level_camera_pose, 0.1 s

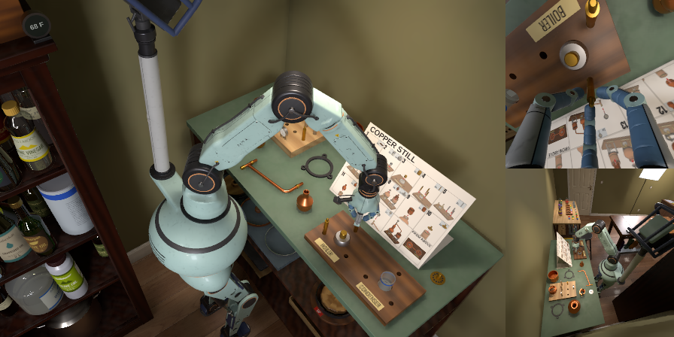R 356 1195 825, 2 100 2, 42 -3 91, 23, tips 0 -18 146, 18 10 146, -17 10 146. Base. Camera 2157, 0 75 66, 100 0 0
R589799456502600502542497591023t500500500i500500500m500500500 B500500500

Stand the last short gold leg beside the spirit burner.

R589791457502600502542498591045t500488500i509505501m491505500
